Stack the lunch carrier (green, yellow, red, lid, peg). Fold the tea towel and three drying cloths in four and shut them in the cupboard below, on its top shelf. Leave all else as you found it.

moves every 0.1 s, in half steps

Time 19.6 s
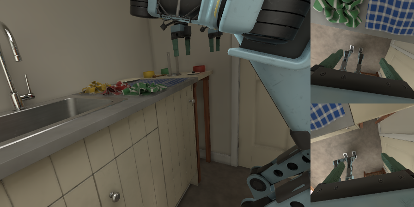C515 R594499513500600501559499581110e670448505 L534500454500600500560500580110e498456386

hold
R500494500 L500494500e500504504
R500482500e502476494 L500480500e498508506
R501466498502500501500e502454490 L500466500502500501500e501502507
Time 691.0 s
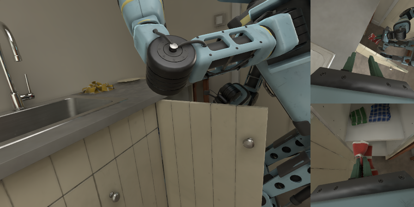C515 R551588456439575526539500592007e635573494 L501496413515588545593502464038e506504337

R500460500e500458504 L500462500e504462502
R499458502500500500500e499458502 L500458500e503460503
R499460502e499456502 L500460500e506460502
R500460500e499454502 L500460500e506460501
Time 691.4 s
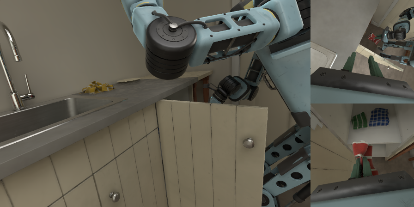C515 R551579456438574526538500592007e635564495 L501487413516588545593501464038e507495337

R500456500e499452502 L500456500e506458501
R500458500e501452503 L501458498e506458501
R500462500e503452503 L500460500e509460499
R500462500e504450502 L500460500e509458499
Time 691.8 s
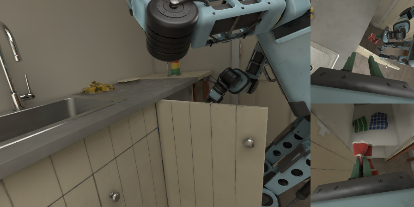C515 R551570456438574526538500592007e635553495 L501477413516588545593501464038e508486338

R501460498e504448502 L500460500e511458500
R503466499e506446502 L500468500e514462497
R503480499e509448504 L499480502e516468494
R505494498499500497500e508468501 L497496501498500499500e512484498
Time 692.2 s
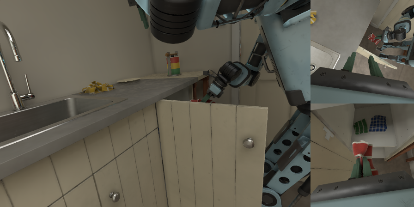C515 R551564456439574526539500592007e637542495 L501471413516588545593501464038e511478337

R503502497 L497504501
hold
hold
hold
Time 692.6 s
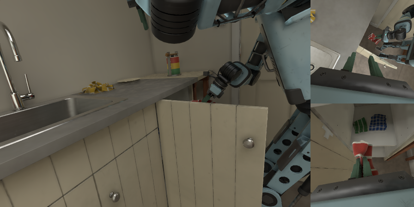C515 R551564456439575526539499592007e637541495 L501472413516588544593500464038e512477338

R500498500
hold
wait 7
R498496499 L500500500
R494492499
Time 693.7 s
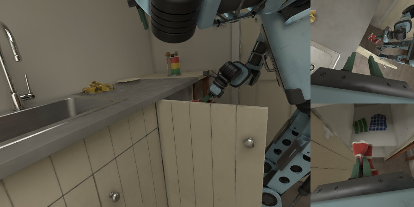C515 R551564456439575526539499592007e637541495 L501472413516588544593501464038e512477338

R490486498e479494508
R486482496e469488513
R483476495500498500500e464484513
R480472491e458480512
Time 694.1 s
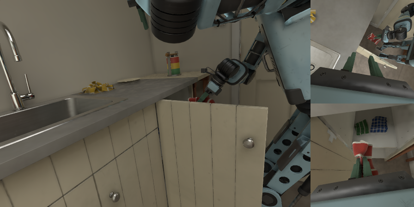C515 R548560455439575525538500593007e631539497 L501472413516588544593501464038e512477338

R478468491e451476514
R478462491e444470515
R479458489500498500500e440464518
R477454488e437458521
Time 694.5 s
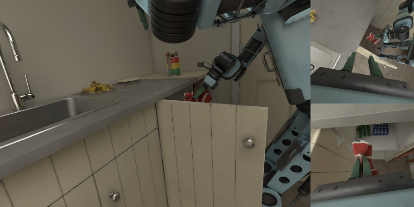C515 R544552452439575525537500593007e619532500 L501472413516588544593501464038e512477338

R477452488500496500500e435450520
R481452488e434444522
R485448489e435436520
R487448490500498500500e437430521
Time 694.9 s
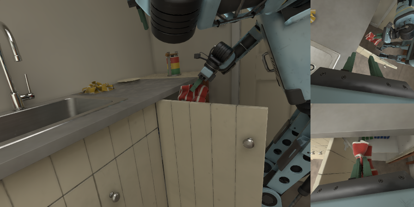C515 R539540449438575524536500593007e605520504 L501472413516588544593501464038e512478338

R491448492e441422521
R496450494e446420520
R500448496e451414518
R504452500500502500500e458412517
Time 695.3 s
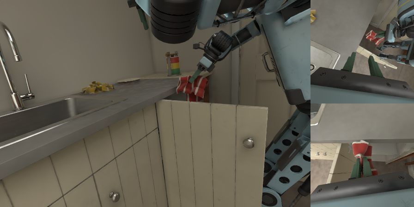C515 R539530448438575523535500594007e593503508 L501472413516588544593501464038e512478338

R507452505500504500500e464408517
R511456509498506499500e471408516
R513456514500506500500e478410515
R514460517500508500500e484412513
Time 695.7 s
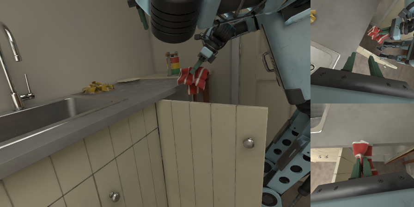C515 R541519450438574526539500592007e586483512 L501472413516588544593501464038e512477338

R516464520500510500500e491416511
R517464522501512498500e496422509
R518466525501512498500e501428509
R518472525500512500500e504436510
